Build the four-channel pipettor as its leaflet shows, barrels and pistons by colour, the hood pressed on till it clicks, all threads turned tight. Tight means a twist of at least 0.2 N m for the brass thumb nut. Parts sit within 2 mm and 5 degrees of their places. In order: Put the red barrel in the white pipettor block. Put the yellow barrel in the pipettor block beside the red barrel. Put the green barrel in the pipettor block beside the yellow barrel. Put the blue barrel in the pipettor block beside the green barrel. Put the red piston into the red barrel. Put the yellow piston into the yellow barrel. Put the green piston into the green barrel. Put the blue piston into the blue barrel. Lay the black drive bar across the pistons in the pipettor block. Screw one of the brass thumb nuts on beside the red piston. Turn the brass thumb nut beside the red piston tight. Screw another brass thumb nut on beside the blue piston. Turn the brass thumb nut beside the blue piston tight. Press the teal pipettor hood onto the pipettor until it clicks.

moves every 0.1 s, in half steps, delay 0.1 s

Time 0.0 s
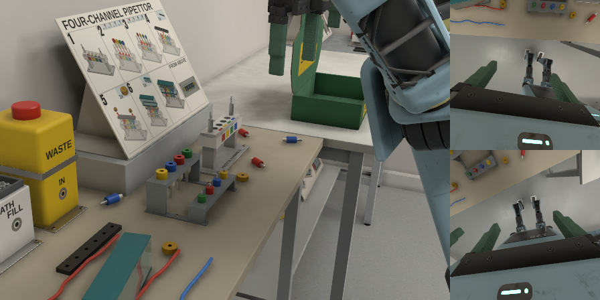C522 R559538508500600500551500586110e594500575 L529547456500600501552500586110e524498379

hold
B500501501
B500505505
B500510510
B500515515
B500520520
B500524524
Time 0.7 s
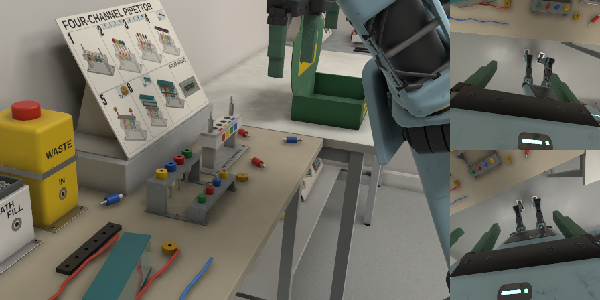C522 R556538502500600500548500588110e586500569 L527547449500600500549500587110e525498370

B500527528
B499530531
B499533534
B499536537
B499537538
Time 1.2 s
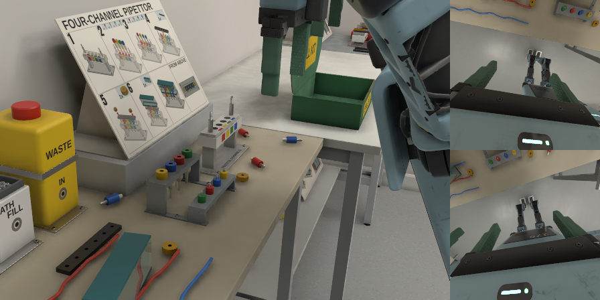C522 R543538478500600500537500593110e566500550 L522547421500600500537500593110e529498344

B499537538
B499537538
B499537538
B500536537
B500534535
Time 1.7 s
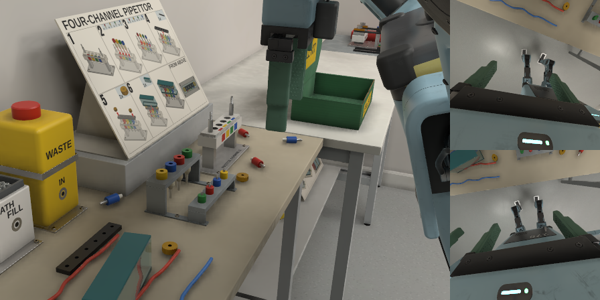C522 R533538452500600500524500597110e545500523 L520547393500600501525499597110e538498315

B499531532
B499528528
B500524525
B500520521
B500515516
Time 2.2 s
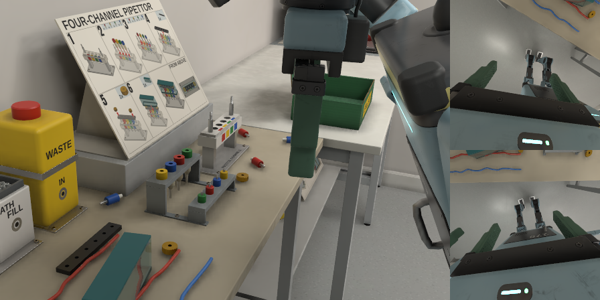C522 R528538427500600500513500599110e533500503 L521547367500600501513499599110e547498295

B500511511
B500506506
hold
hold
hold
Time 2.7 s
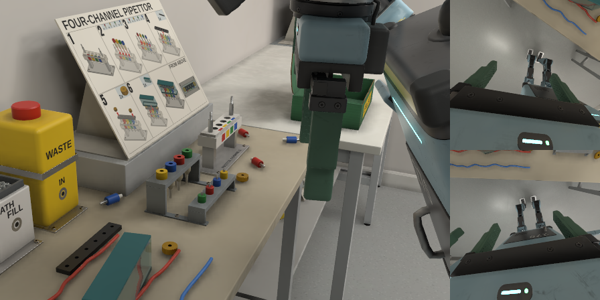C522 R527538423500600500511500599110e530500498 L521547362500600501511499599110e549498290

hold
hold
R488512521500514500460
R475526547500530500460
R463538569500544500460
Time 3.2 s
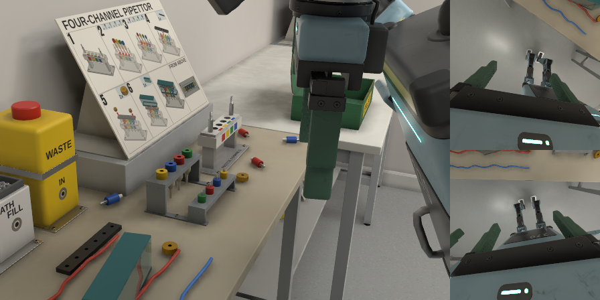C522 R525540426500600500518500598100e531502503 L521547362500600501511499599110e549498290

R455546580500554500460e520526572
R452548583500558500460e525528574
R453548585500558500500e527530569
R453548585500556500500e527534565
R452550588502558499500e527534560
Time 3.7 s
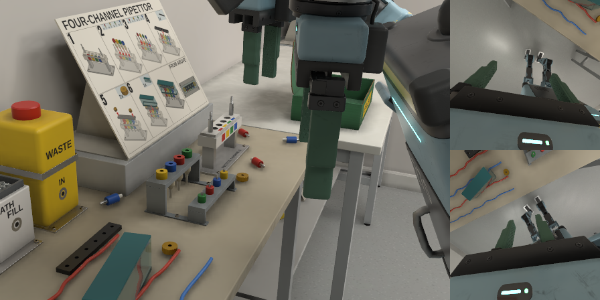C522 R513552447500600499563500578039e537510522 L521547363500600501511499599110e549499290

R452550588503558501500
R453546585501556502500
R451548586500556500500
R451548586500558500500
R453550585503558501500e524528533
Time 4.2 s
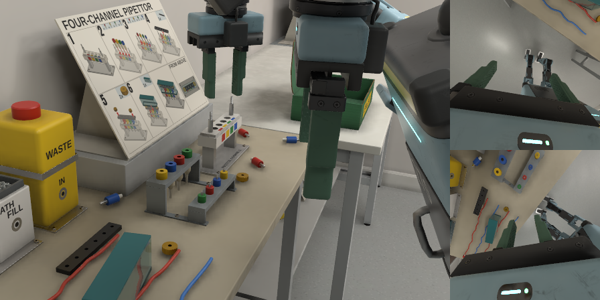C522 R500565471501600499594500534039e544520535 L521547363500600501511499599110e549498290

R453550585503558501500e521526528
R452550583501556502500e517526523
R454554582500554500500
R461564573500548500500
R466578561503542501500
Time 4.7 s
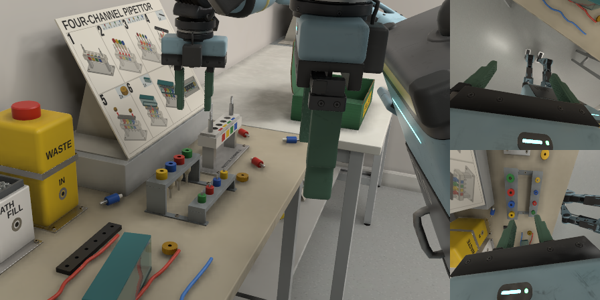C522 R487581495501600499598499479039e548528541 L521547363500600501511499599110e549499290

R477584541503528501500
R487580524501516502500
R494560511e497520503
R497538503e498508501
R499518498500500500500
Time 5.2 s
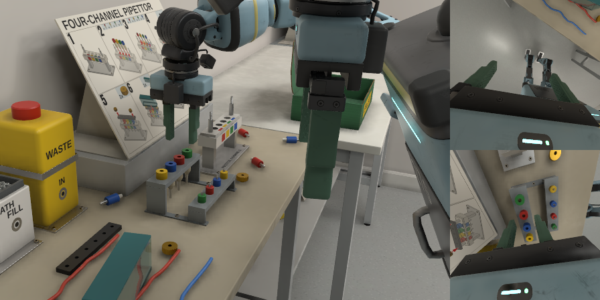C522 R483599501500600500593500464039e547535543 L521547363500600501511500599110e549498291

hold
R500498500
hold
hold
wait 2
R497520499
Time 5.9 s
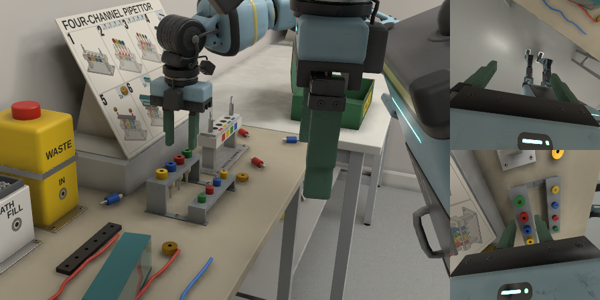C522 R483600501500600500593500464039e547535543 L521547363500600500511500599110e549499291

R497540497
R497542497
R497530499
hold
R500504500
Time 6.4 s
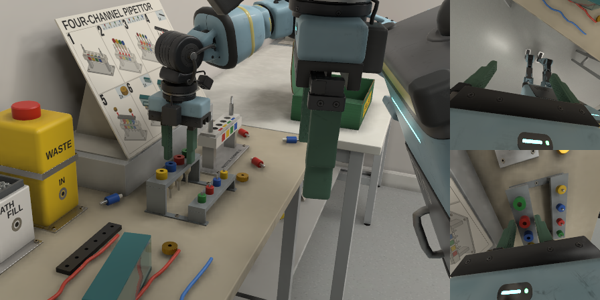C522 R482608501500600500593500464039e546539542 L521547363500600500511500599110e549499291

hold
R500500500500500500461
hold
hold
hold
hold
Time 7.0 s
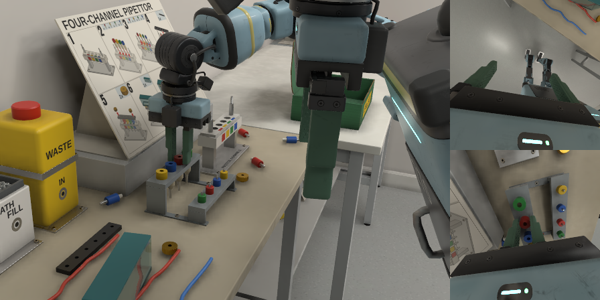C522 R482607501500600500593500464021e546539542 L521547363500600500511500599110e549499291

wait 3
R500476500
R500448500
R499426498e508470499
R499416498e506462495
R498406501
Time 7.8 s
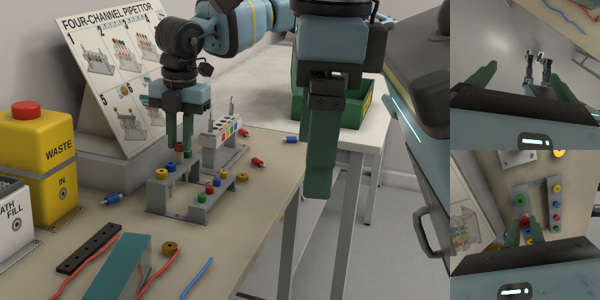C522 R482596501500600500593500464021e547533542 L521547363500600500511500599110e549498291

R500402504
R509406520
R521418541
R533448568
R541480585e560510534
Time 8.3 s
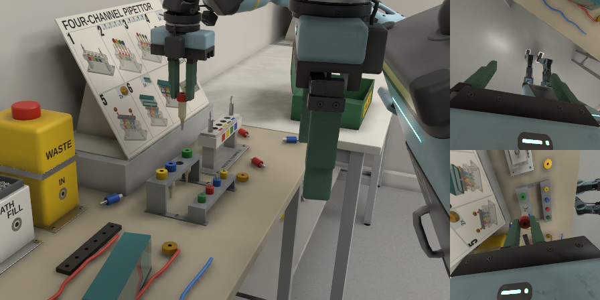C522 R485572507500600500593500464021e554528544 L521547363500600501511499599110e549498290

R543498595e564516535
R545502594
R545506594
R541512585
R528538557
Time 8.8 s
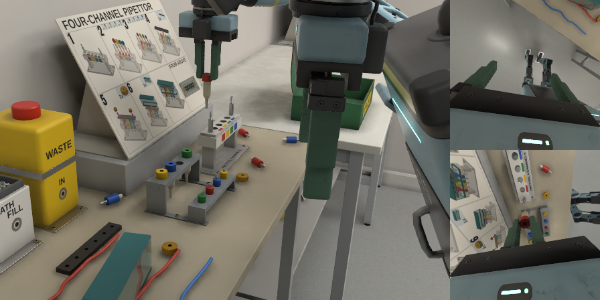C522 R497572532500600500593500464020e571535553 L521547363500600501511499599110e549498290

R512560527
R504556509
R500534500
R499516498
hold
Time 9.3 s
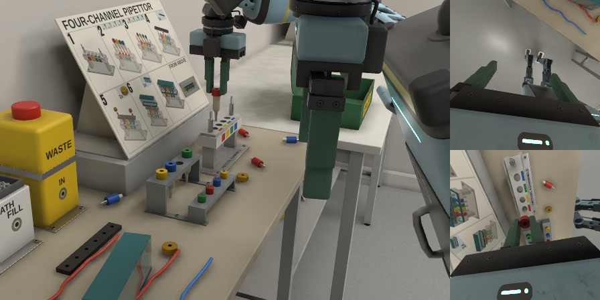C522 R500583537500600500593500464020e574539554 L521547363500600501511500599110e549498290

hold
hold
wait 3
R499516498
R497534497
R497546499
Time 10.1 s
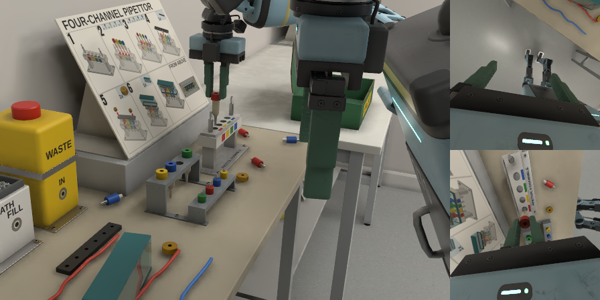C522 R499587537500600500593500464020e574540554 L521547363500600500511500599110e549498291

R500550500
R502552499e503508501
R502550499e500504500
R500538500
R500528500
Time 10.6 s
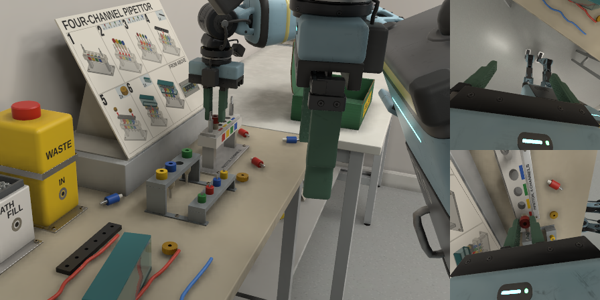C522 R499599537500600500593500464020e574543555 L521547363500600500511500599110e549499291

R500516500
R500508500500500500518
hold
hold
hold
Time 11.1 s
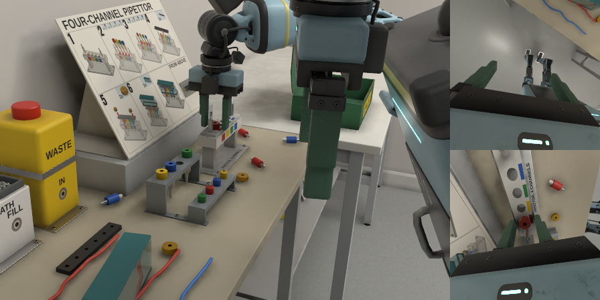C522 R499602537500600500593500464038e574543555 L521547363500600500511500599110e549499291

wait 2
R500470500
R498442495
R488430473
R476436447
R464460422
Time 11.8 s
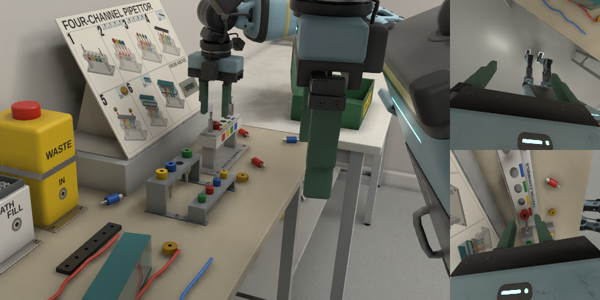C522 R498590533500600500593500464038e570539553 L522547363500600500511500599110e549499291

R457486405e435466473
R454500400e430466466
R454500398
R455502397
R455502397
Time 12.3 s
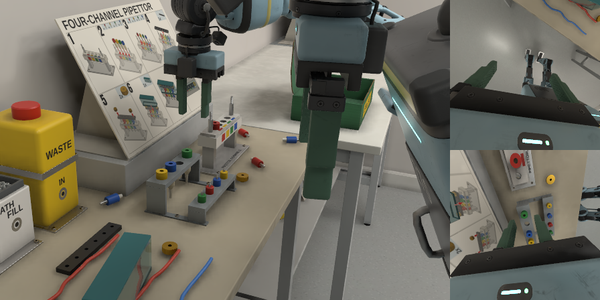C522 R486587508501600500593500464038e551531544 L521547363500600500511500599110e549498291

R455510402e429482446
R459524409
R468548431
R479566454
R491558480
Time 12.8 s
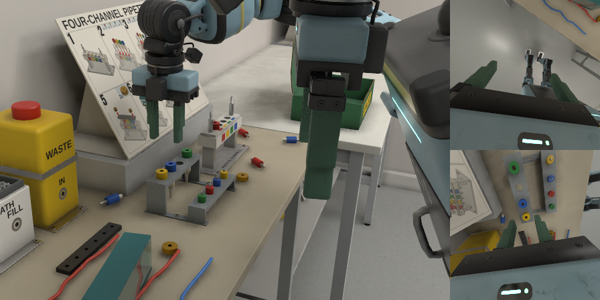C522 R476594485501600500593499464038e535532532 L521547363500600500511500599110e549498291

R498538495
R502516499
R503506501
hold
hold
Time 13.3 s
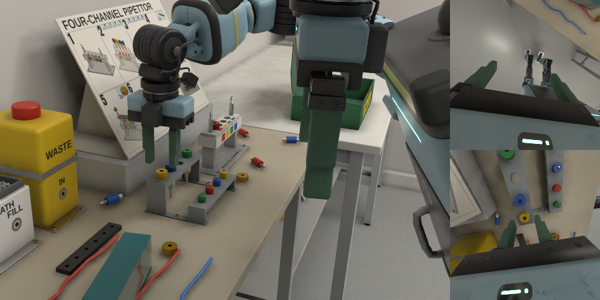C522 R475601483500600500593500464038e534534532 L521547363500600501511500599110e549498291

hold
R500514500
R500528500
R500530500
R497522499
